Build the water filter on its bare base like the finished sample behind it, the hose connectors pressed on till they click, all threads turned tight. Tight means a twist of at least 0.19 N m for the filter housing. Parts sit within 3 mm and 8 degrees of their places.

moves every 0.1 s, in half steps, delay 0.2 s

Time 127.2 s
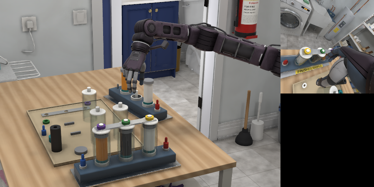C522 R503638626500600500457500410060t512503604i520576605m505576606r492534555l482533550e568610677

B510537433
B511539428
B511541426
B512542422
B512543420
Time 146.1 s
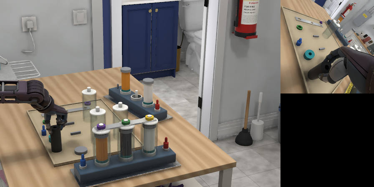C522 R431679623500600500556500583030t513517604i520560605m505559605r492534553l483533548e354629592

R507476520500506500500m500492498r500500498l500500498
R517466540499516498500
R529466563499528498500r500500498l500501498
R542470583500536500500
R549474593500540500500e538474561
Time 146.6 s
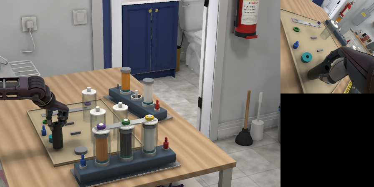C522 R432676626500600500560500580030t512516604i520559605m505558606r492534550l482533545e356628594

R550476595500542500500t501516497r500501499l500501499e538468571
R548476591500542497500
R540482580500536497500
R531492562502528499500
R519498538500518500500r499501499
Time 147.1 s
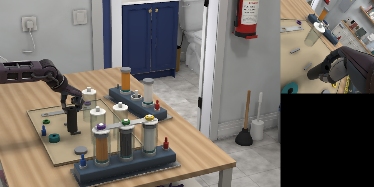C522 R444670647500600500582500557030t512516604i520559605m505558606r492534548l482535543e364621609

R508500517
hold
hold
hold
R497498502 B501500500
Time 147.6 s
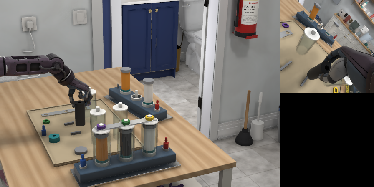C522 R449669656500600500590500545030t512516604i520559605m505558606r491535547l482535543e368620618

B509500500
B523501500
B537502499
B542502499
B537502500
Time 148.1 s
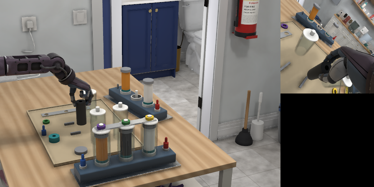C522 R452668657501600500589499545030t512516604i520559605m505558606r491535547l482535543e371620619

B523501500
hold
hold
hold
hold
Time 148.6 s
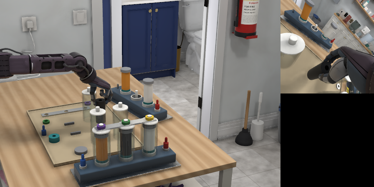C522 R468670663500600500589501545030t512516604i520559605m505558606r491535547l482535543e385620624

hold
hold
hold
hold
R497510500
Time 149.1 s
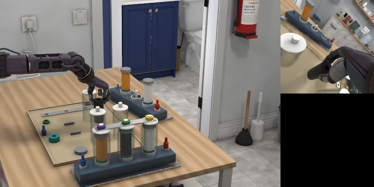C522 R467670663500600500590500545030t512516604i520559605m505558606r491535547l482535543e385620625

R499526498
R497534500500502500500
R497530500
R496518501
hold
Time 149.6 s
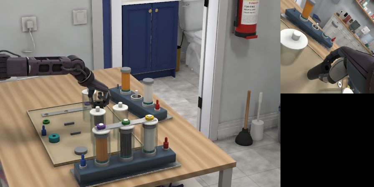C522 R467674662500600500590500544030t512516604i520559605m505558606r491535547l482535543e385623625

hold
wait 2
R498498501
R498502501
R497508502
R497510502t502517497i500493499m499492497r500501499
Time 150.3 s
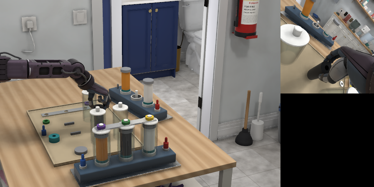C522 R467676662500600500590500544030t512516604i520559605m505558606r491535547l482535543e385624625

R498510501
R498510501
R498508501
R497504502
hold
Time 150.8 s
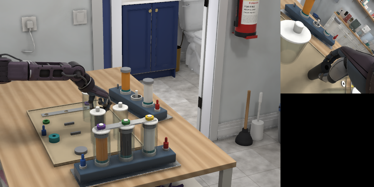C522 R467679662500600500590500544030t513516605i521559606m504559606r491536547l482535543e386625625

R496500501
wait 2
Rt500508499i499496499m500495499
R498498501t500499500i500499500m500499500
Rt500498500i500502500m500502500
R496494501t500496500i500505500m500504500
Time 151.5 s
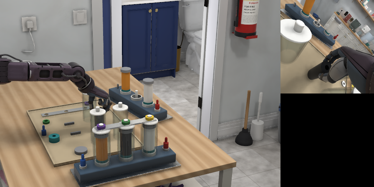C522 R467679662500600500590500544030t513516605i521559606m504559606r491536547l482535543e386626625

R492476499500496500500t500491499i500513499m500512499r500500501l500500501
R482456493500490500500t500485499i499518499m500518499r500497503l500499503
R456452478502474499500t500489500i499513500m501514500r500499504
R427466462500458500500m501508500r500499503l501499504e460486413
R406494450500444500500t500499500m501502500r500500505l500500503e452504401
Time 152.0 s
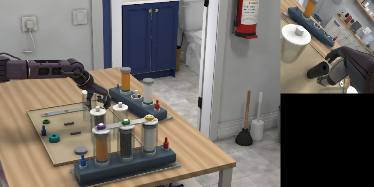C522 R465674661500600500588500548057t513504604i521574605m504573605r491534549l482534545e385624624

R398520446500440500500e448518407
R399540448500440500500r500499504
R400548450501440502500r500500502l500500501
R403550453501442502500
R408550454501446502500
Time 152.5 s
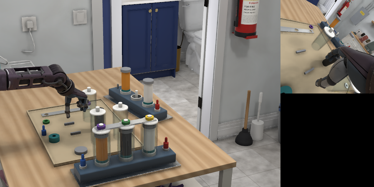C522 R443677649501600500558500581063t513501604i520577606m505577605r492534555l481534548e373625602

R428544464500456500500
R448536474498468501500
R472522489
R488510497500494503500
hold
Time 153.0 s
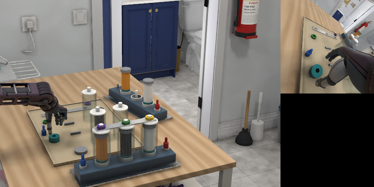C522 R426687640501600500525500597063t513501604i520577606m505577605r492534555l481534549e363631591

hold
R500498503
hold
R500500503t500506500i500496500m500495500l501499501
R498514501
R500528503t500506500m500495500
R500534503t500505500i500496500m500495500
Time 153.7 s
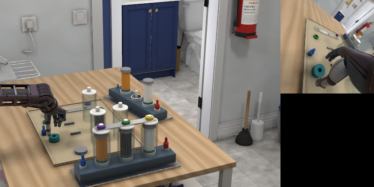C522 R426688640500600500524500597062t513502604i520577606m505577605r492534555l482534549e363632591

R500530503t500505500i500496500m500495500
R498522501t499505500i500496500m500495500
R496514501t499505500i500496500m500495500
R497508502i500496500m500495500
R498502501t500504500i500495500m500495500
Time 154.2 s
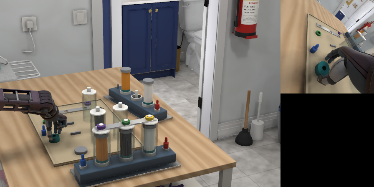C522 R426695640500600500524500597046t513511604i520570606m505568606r492534556l482533550e364634592

Rt500504500i500495500m500495500
Rt500504500i500495500m500494500
Rt500499500i500494500m500499500
Ri500494500
Rt500501500i500499500m500498499
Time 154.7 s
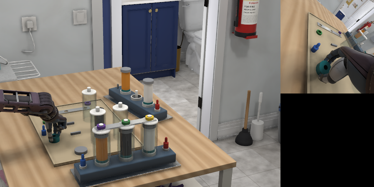C522 R426696640500600500524500597035t512515604i520563606m505562606r492534556l482533550e364634592

Rt501508499i500498499m500495499r500500499
Rt501514498i499496499m500493498r500500497l500500498
Rt501511499i499496499m500495499
Rt501511498i499495499m500495498l501500498
Rt501511498m500494498r500500498l501501498
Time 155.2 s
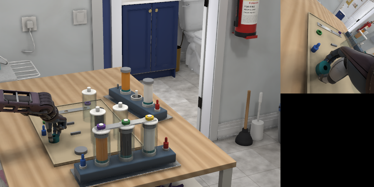C522 R426696640500600500524500597033t513515604i520561605m505560605r492534555l482533550e364634592

Rr500500498
R497490510t500512498r500500498l500500498e500492500
R498478524i500494499r500500498l500500498e505486504
R500470550500502500500r500500498
R501476579500504500500t501513498r500500498l500500498
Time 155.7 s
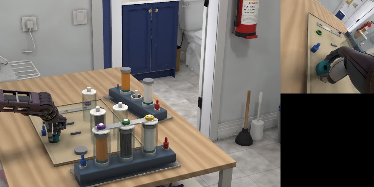C522 R426696641500600500524500597032t513515604i520561605m505560605r492534551l482534546e364634592

R502482600500506500500i499494499m500493498r500501498
R503488612l500501498
R503490615499506498500e543488551
R501492616500506500500t501514497r500501499e546486558
R501494616502506499500t501515497i499493498e543486565
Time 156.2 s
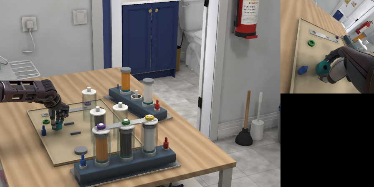C522 R426691659500600500527500596032t513516604i520561605m505560605r492535548l482534544e371631598

R501496616502506499500l500501500
R501496616m500492498r499501499
R501496616500506500500
R501498616500506500500
R501498616500506500500e529492593
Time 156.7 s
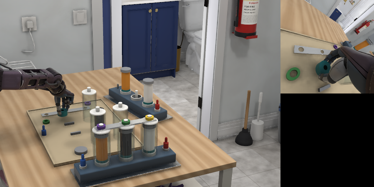C522 R428690687500600500531500595032t513516604i520560605m505560605r492536547l482535543e381628615

R500498614502506499500e524490597
R502496613500506497500e519490603
R501498616
R503498618499504498500
R502506613500506500500
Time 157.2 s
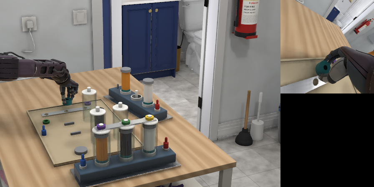C522 R429690715500600500536500593032t513516604i520560605m505560605r491536547l482535543e389627638

R502514606502506499500
R501522589502504499500
R501528564
R499526538500502497500
hold
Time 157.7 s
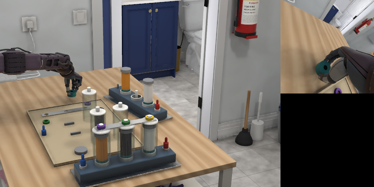C522 R430692741499600500539500592032t513516604i520560605m505560605r491536547l482535543e388632664

R498504504500502500500
hold
R497498500500500500500
hold
hold
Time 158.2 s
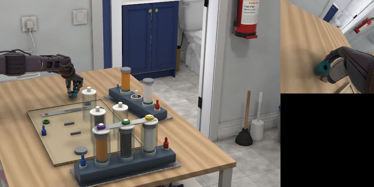C522 R430695746500600500541500591032t513516604i520560605m505560605r491536547l482535543e386635670

hold
hold
R498502501
R498506501
R498510501
R500510500
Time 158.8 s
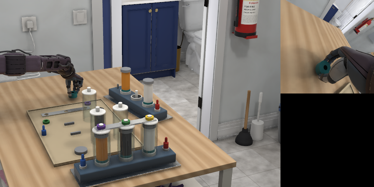C522 R430695746500600500541500591032t513516604i520560605m505560605r491536547l482535543e386635670

R498510501
R497510500
R497508500
R497504500
hold
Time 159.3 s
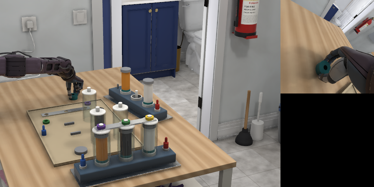C522 R430698745500600500541500591032t513516604i520560605m505560605r491536547l482535543e386637670

hold
Rt500508499i499497500m500496499
R498500501t500501500i500500501m500499500
R498498501t500498500i500502500m500502500
R497494500t500496500i500504500m500504500e501488502
R495478494500502500500t500493500i500508500m500510500r500500501l500500501
R494460482500506500500i500507500r501497503l501498504
R489458451499516498500t500497500m500505500r500499504l500499503
R485466419499524498500r501498504l501498504
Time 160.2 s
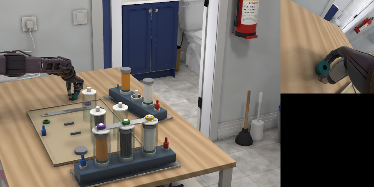C522 R430697745500600500541500591041t512512605i520565606m505565606r491536547l481536543e386635670

R480476396500530500500r500500505l500500503
R477484388501532502500l500500501
R477490385501534502500l500500501e496462394
R478490387500534500500r500500502l500500501e490482393
R478490387498534501500e484492395
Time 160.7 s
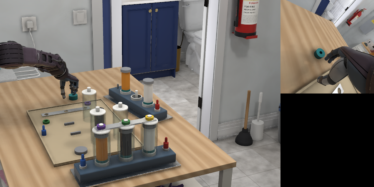C522 R427690726501600500558500582049t512509605i520570605m505570606r492534554l482534548e389620650

R478490387498534501500e478494399
R478490387498534501500l501499501e472496401
R478490387500534500500e464500397
R478490387500534500500e458504404
R480490386498536501500e450514400
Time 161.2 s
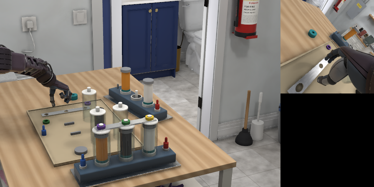C522 R422688698500600500578500562049t512509605i520570605m505570606r492534556l482534549e384617624

R480490386498534501500e445526406
R480490386498534501500
R479492388498534501500
R481492397498532501500
R484498418498524501500
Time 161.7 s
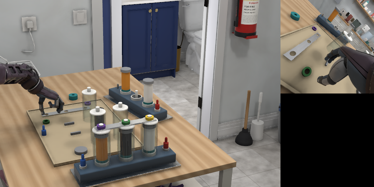C522 R417685670500600501593499538049t512509605i520570605m505570606r492534556l482533550e372621601

R489504441497518500500
R493506470
R497504490
R500500500500500500500
hold
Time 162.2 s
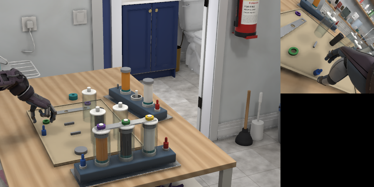C522 R414685652500600500598500519049t512509605i520570605m505570606r492534556l482533550e360625589

R498500501
R498508501t500505500i500495500m500495500
R498522501
R500530503t500505500i500495500m500495500
R500532503t500504500i500495500m500494500
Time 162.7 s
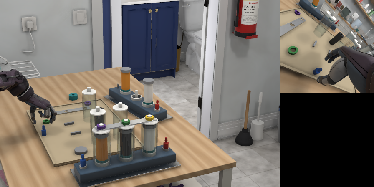C522 R414686652500600500598500519047t512509605i520569605m505569606r492534556l482533550e360625588

R500526503t500504500i500495500m500494500
R498520501t500504500i500494500m500494500
R498512501t500504500i500494500m500494500
Rt500504500i500494500m500494500
Rt500505500i500494500m500494500
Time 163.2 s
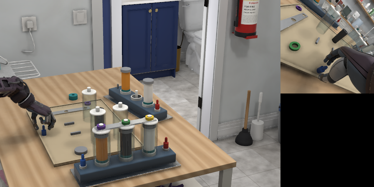C522 R414692652500600500598500519031t513516605i520560605m505560606r492534556l482533550e362627590

Rt500505500i500494500m500494500
Rt500505500i500494500m500494500
Rt500505500i500494500m500494500
Rt500505500i500494500m500494500
Rt500505500i500494500m500494500
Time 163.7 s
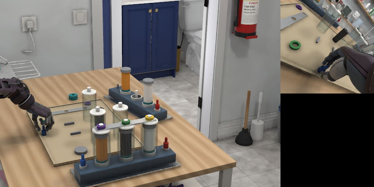C522 R414693652500600500598500519016t513523605i520551606m505551606r492534556l482533550e362627590

Rt500506500i500494500m500494500
Rt500503500m500498499
Rt500506498i499497498m500496497r500500499
Rt501511496i498496497m499494496r500500497l500500498
Rt501509497i498498498m499495497
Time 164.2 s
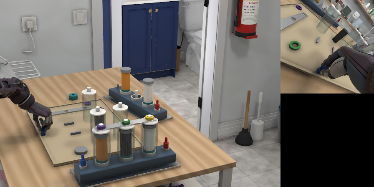C522 R414693652500600500598500519006t513527605i521544606m506545607r492534556l482533550e362627590

Rt501507498
Rr500500498l500500498
Rt500505498r500500498
Ri500497499r500500498l500500498
hold
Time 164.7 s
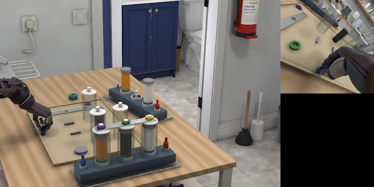C522 R414693652500600500598500519004t513528604i519545605m505546606r492534553l482533548e362627590

hold
R504484512m500496498r500501499l500501499
R512472526499500498500
R525470554499500496500
R536480575498500494500
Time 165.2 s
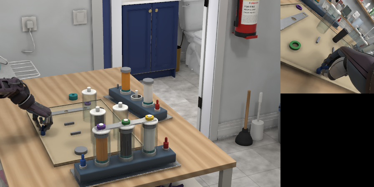C522 R414693652500600500598500519004t513528604i520544605m505545606r492534551l482533546e362627590

R545488594497500492500
R547494597497500492500
R547496600497500492500
R546496598497500492500t499506498r500501499
R544496597498500491500t499507498l500501499
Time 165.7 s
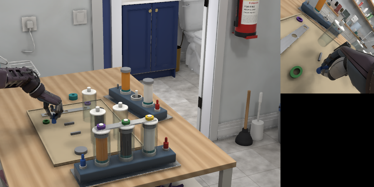C522 R423688670505600498598496519004t513528604i520544605m505545606r492535550l482534545e375624605

R542498586500500493500t500508498i499497499m500495498r499501498
R532508566l500501499
R521516544499500496500t501508498m500494497r500501498l500500499
R508514521t501506499
Rt500505499i499498499m499495497
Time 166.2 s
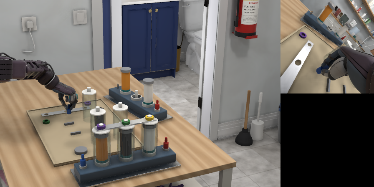C522 R434688691509599496598491519004t512528604i520544605m505546606r491536548l482535544e386625626

R497500502r500499501l501500501
hold
hold
hold
hold
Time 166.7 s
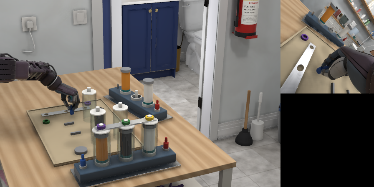C522 R436690694511599496598490519004t512528604i519544605m505545606r492535548l482535544e387626630

R497500500
Re500496500
hold
hold
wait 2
R498502501
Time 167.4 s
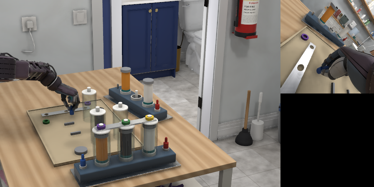C522 R436690693511599496598490519004t512528604i519544605m505545606r492535549l482535544e387626630

R498506501498500501500
R498508501
R498510501498500501500
R498510501500500503500
R498508501
R498504501498500501500
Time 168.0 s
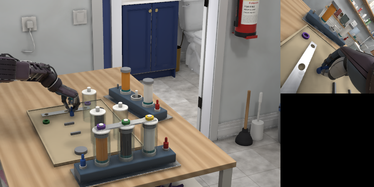C522 R436693693510599495598491520004t512528604i519544605m505545606r492535549l482535544e387626630

hold
hold
R498480501t501507498
R497456500
R500424493t501506499i500498500e492456483
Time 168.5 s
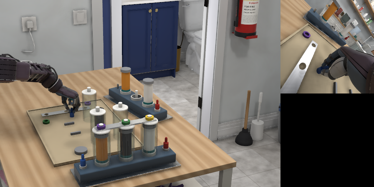C522 R436693693509599495598492520004t512528604i519544605m505546606r492535549l482535544e387627631

R501408484e489448478
R508400467e483450463
R512406449t500506498i499496498m500495498e476460448
R519434428t500506498i499495498m500498500e473474440
R522468416e472494436
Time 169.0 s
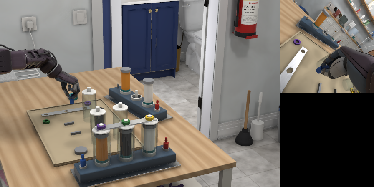C522 R437674689509599495598492520002t512529605i520545606m505543604r492535549l482535544e385618626

R522518416e478518444
R519560428e484534455
R515588446e493542473
R510590460e498538487
R505578476e501534494
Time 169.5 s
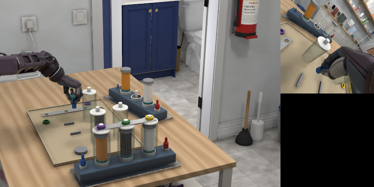C522 R442675670509599495598492520002t512529604i520544605m505542605r492535549l482535544e379618613

R502558489
R498532497
Rm501500500
hold
hold
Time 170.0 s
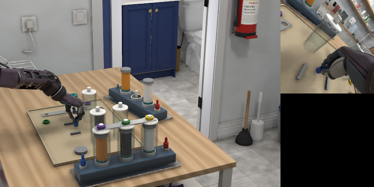C522 R444690666509599495598492520002t512529604i520544605m505543605r492535549l482535544e379625611

hold
hold
R498500501499500498500
R498504501494500495500
R497508502491500492500
R495510504491500492500t502506499i498495499m499498500
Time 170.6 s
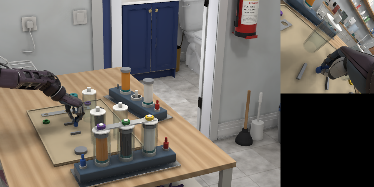C522 R444690666510599494598492520002t512529604i520544605m506543605r492535549l482535544e379625611

R495510504493500490500
R496510501493502490500
R496508501494502492500
R498504501495500496500t501507498i499494498
R498502501
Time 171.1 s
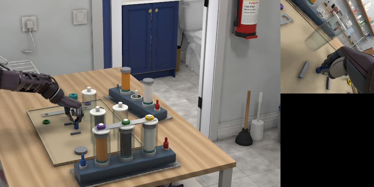C522 R443693666517598487597486520002t512529605i520544606m505542606r492535549l482535544e380627612

Rt502509497i499493497
R498498501t502510497
Rr500501499l500500499
hold
hold
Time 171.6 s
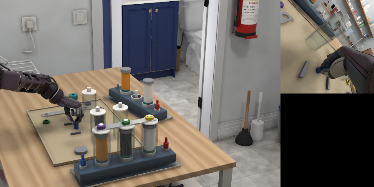C522 R443693666518597486597485520001t512530605i521544606m505542606r492535549l482535544e380627613

hold
hold
R497498500503500500500t501506498i498496498
Rt500501500i500499500m500499500
R497496500t500498500i500502500m500502500
